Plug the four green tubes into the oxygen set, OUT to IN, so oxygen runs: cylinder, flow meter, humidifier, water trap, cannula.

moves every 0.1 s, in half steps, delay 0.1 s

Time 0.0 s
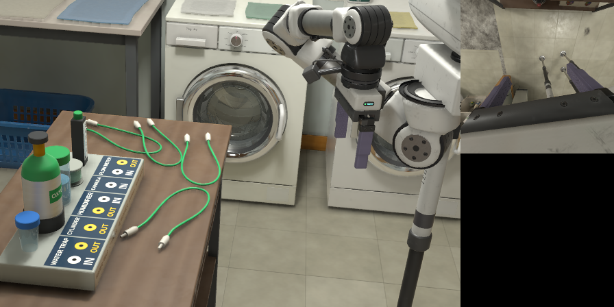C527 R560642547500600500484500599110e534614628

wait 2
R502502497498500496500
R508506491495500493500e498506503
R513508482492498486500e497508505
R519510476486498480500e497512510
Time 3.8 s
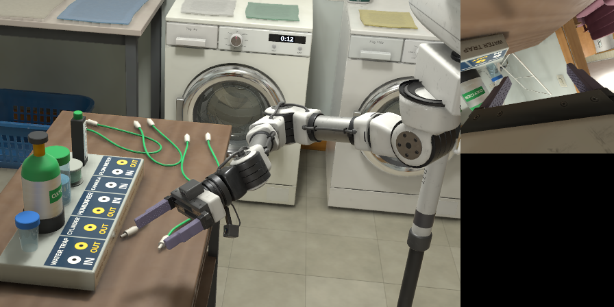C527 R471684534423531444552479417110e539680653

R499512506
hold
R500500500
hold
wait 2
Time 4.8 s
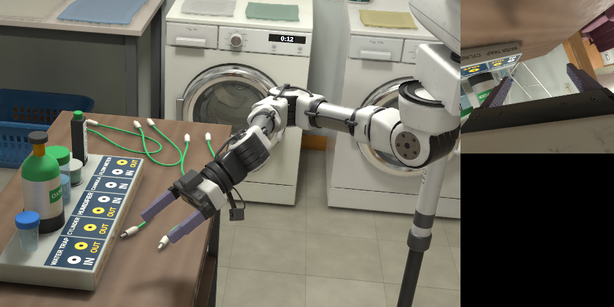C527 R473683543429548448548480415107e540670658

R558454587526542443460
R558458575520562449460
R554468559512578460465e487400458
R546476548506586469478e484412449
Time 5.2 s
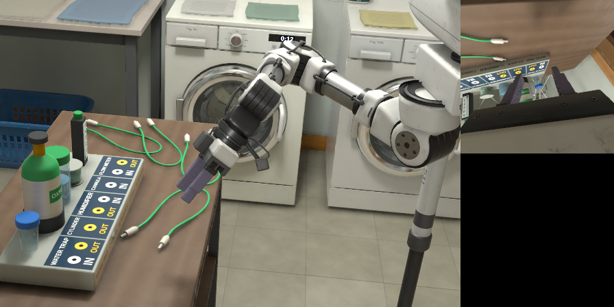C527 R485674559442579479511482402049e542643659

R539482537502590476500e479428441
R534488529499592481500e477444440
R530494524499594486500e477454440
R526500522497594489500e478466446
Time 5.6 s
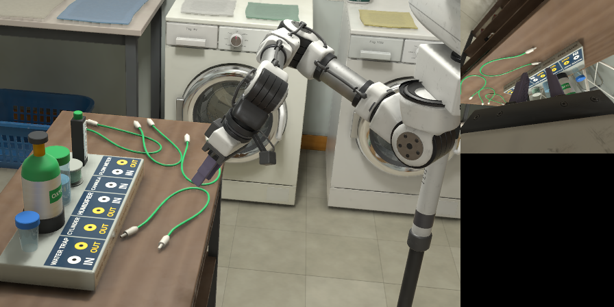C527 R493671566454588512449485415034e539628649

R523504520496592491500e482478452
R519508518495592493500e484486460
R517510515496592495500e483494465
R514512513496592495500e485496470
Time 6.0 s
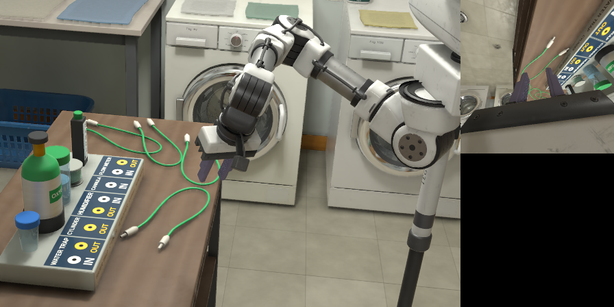C527 R498672570476591533407488464034e535623639

R509516512496590495500e487502479
R507518511497590498500e490504485
R504520509498592499500e492508490
R500520507498592499500e494510494
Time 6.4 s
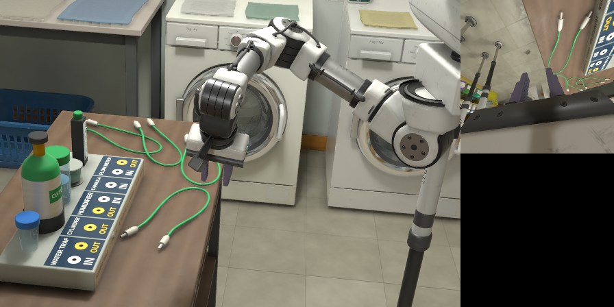C527 R500675572502592538404491527034e532623634

R497518505498592499500e497510501
R497518505498592499500e499510506
R494518503498592499500e500510512
R489518503499592497500e503510518
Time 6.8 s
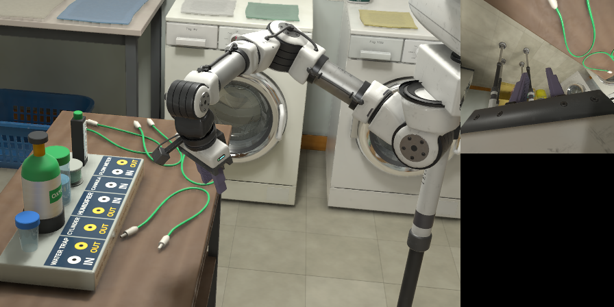C527 R499679573526593528440493580034e531625634

R487516502498590496500e505508519
R486516501498590496500e510508527
R484514500498592496500e514508531
R479514500497592494500e517508535
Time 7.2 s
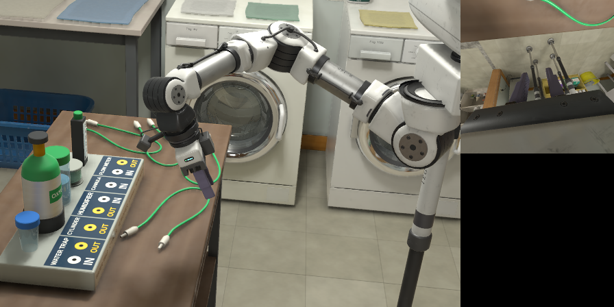C527 R496682574540592505500495600034e533626638

R475516499495590493500e516526544
R473516498494590494500e518536552
R471518497492590493500e526540559
R469520498490592494500e531542562
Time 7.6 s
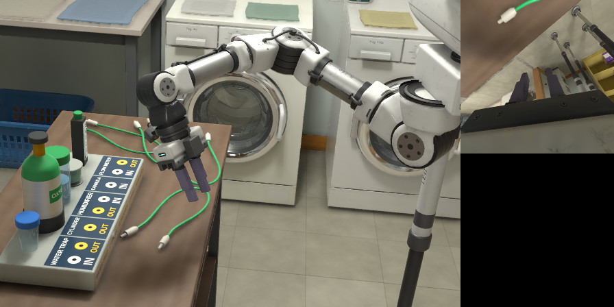C527 R491685573538589475560497580034e536631647

R465524500487592495500
R462526501486590496500
R458532501483588497500
R458538501482584499500e546508548
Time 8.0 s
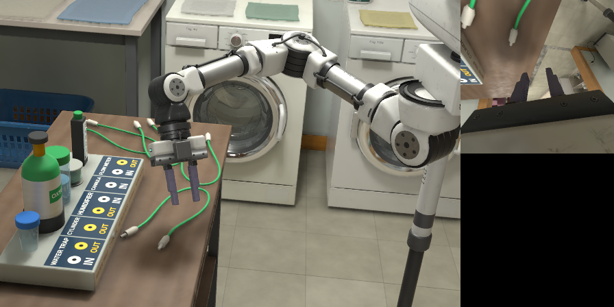C527 R484690573517584449596499529034e543638659

R460544502481574501500e542502539
R464550502485562503500
R474556501489544503500
R484552500494528503500
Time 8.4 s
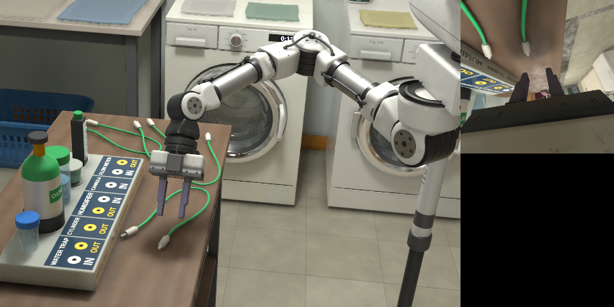C527 R476700574488577438598499480034e551639667

R494534499496512502500
hold
hold
hold
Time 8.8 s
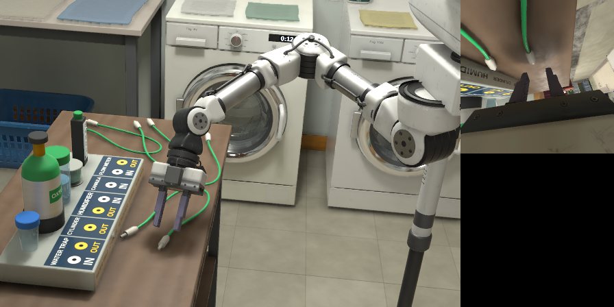C527 R474705574482576437596499472034e552641668

R497512505504502500496
R493526508507504500500
R494532506507504500500
R495530504505504499500
R498524503
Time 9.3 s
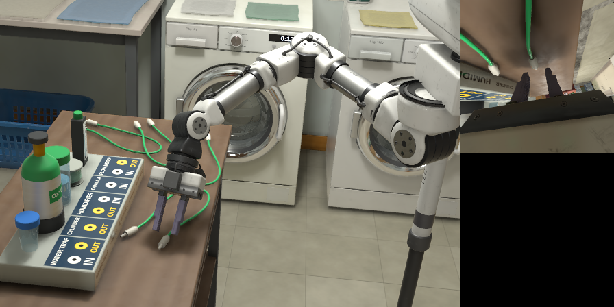C527 R473710574481578440595500470030e551641667

R499522502
R500518500
R500514500
hold
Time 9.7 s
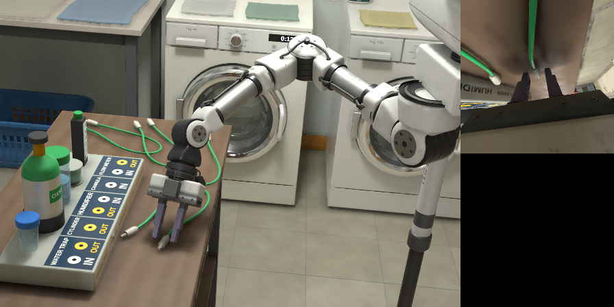C527 R473714575481579441595500469030e550642666

hold
R500500500
R500500500500500500470
hold
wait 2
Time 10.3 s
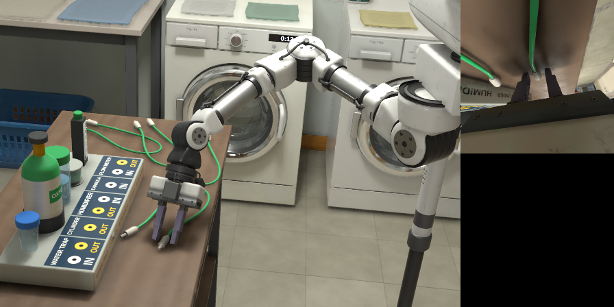C527 R473715575481579441595500469030e550643666

hold
hold
hold
hold
R498468499e501472494
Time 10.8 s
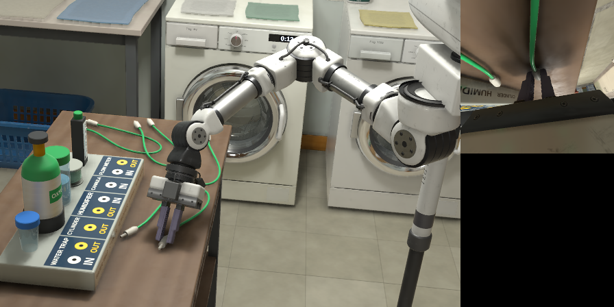C527 R473715575481579441595500469014e550643666

R496432500503500499500e505454491
R489398498508500498500e506438485
R485384498509502496500e503436479
R480374495512500495500e496448475
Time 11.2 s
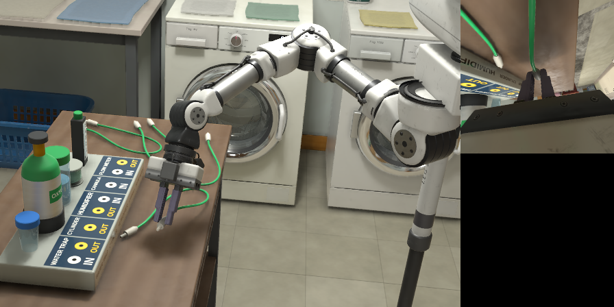C527 R472700575481581444595500469014e551635665

R474372497514496496500e483476474
R467374497516490496500e468488463
R459378495519484495500e450490443
R446388494526472495500e424500412
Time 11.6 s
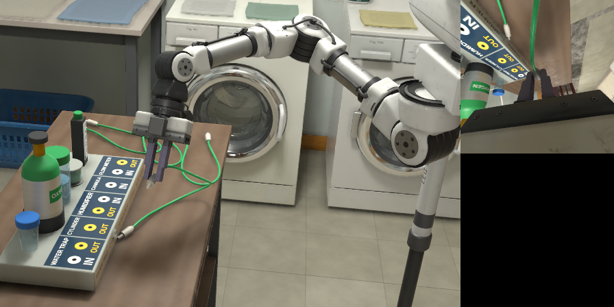C527 R466674574486586452596500473014e548628659

R433406491535458495500e411492371
R426442492543448497500
R427472490553442501500
R432500490563444507500
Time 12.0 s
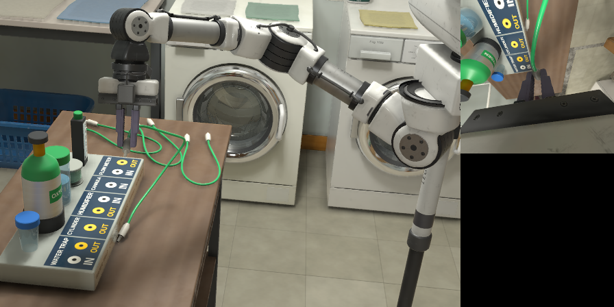C527 R453658573500596472600500503014e532626636

R438516487570448515500
R438532483574452525500
R435540476572452531500e492504403
R437554461566450534500e495508432
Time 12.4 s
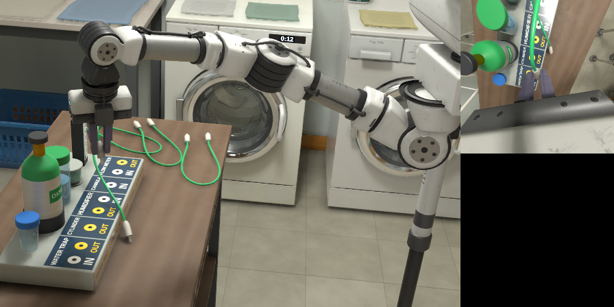C527 R441662569492598518592501538014e523625604

R444564449558446536500e497508466
R465576445552446537500e497512505
R488582449545446538500e493518535
R506584457533454535500e488528544
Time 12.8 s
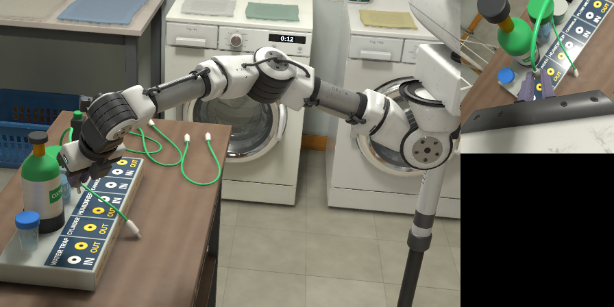C527 R432675559457578545573500568014e523627595

R512580468522464529500
R512572479512478519500
R507560488507486508500
R504538498
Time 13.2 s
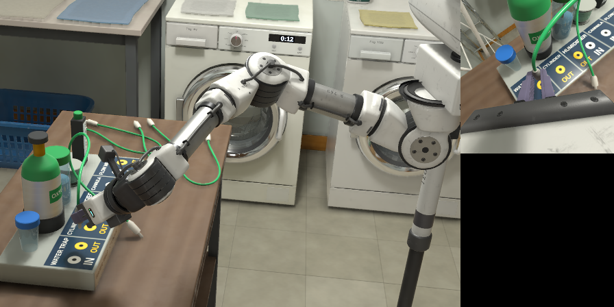C527 R434690553434562544556501583014e521632601

R500514500502498501500
hold
R500500500
hold
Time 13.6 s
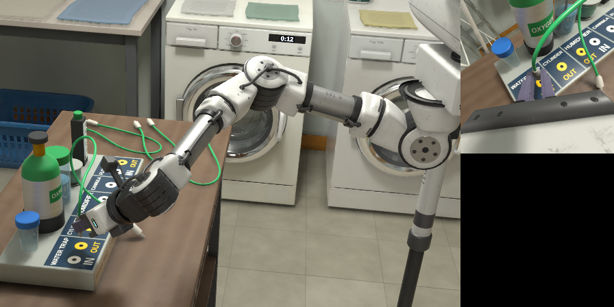C527 R434693553433561543555501584014e520634602

R500504500
R500510500
R500518500
R499524502
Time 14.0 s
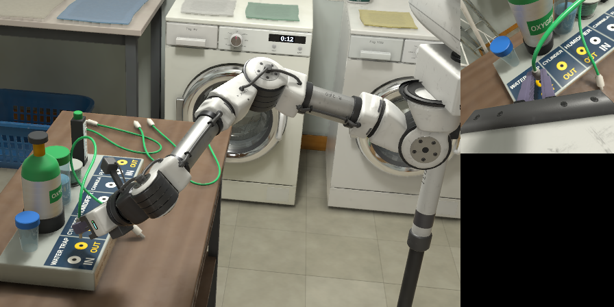C527 R434695553433561543555501584014e520635602

R499524502503500499500
R500518500
R501514498e500502496
R501512498e501500498
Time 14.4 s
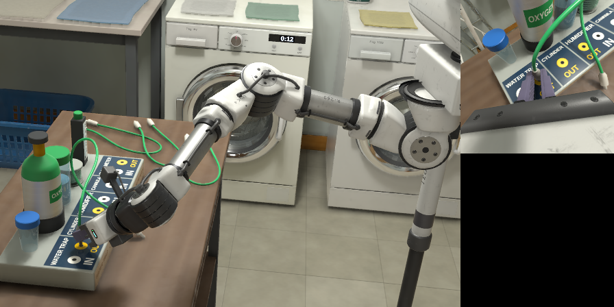C527 R434699553434560544555500584014e519637601

R500508500e501498498
R500508500e500502500
R500506500498500499500
hold
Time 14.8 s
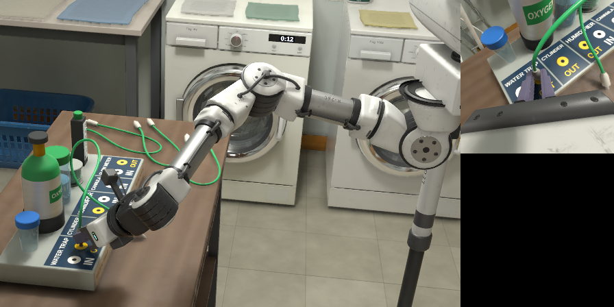C527 R434700553433560544555500584014e519637601

hold
R500512500
R500520500499500497500
R500526500498500496500
